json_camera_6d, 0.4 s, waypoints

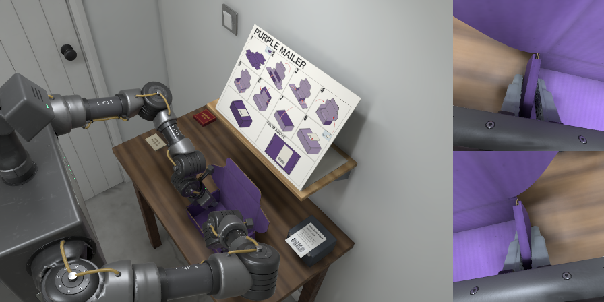R 64 311 1317, 46 33 83, 57 61 -56, 9. L -53 183 1432, 39 40 83, 57 61 -56, 19. Base. Camera 1212, 0 -67 -74
{"right": {"position": [0.064, 0.311, 1.317], "rotation": [0.685, -0.722, -0.093, 0.566, 0.609, -0.556], "gripper": 0.009}, "left": {"position": [-0.053, 0.183, 1.432], "rotation": [0.727, -0.687, -0.013, 0.566, 0.610, -0.556], "gripper": 0.019}, "base": [0.000, 0.000, 0.000]}

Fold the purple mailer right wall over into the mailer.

{"right": {"position": [0.064, 0.312, 1.321], "rotation": [0.667, -0.733, -0.134, 0.564, 0.614, -0.552], "gripper": 0.000}, "left": {"position": [-0.052, 0.184, 1.435], "rotation": [0.727, -0.687, -0.016, 0.566, 0.612, -0.552], "gripper": 0.000}, "base": [0.000, 0.000, 0.000]}
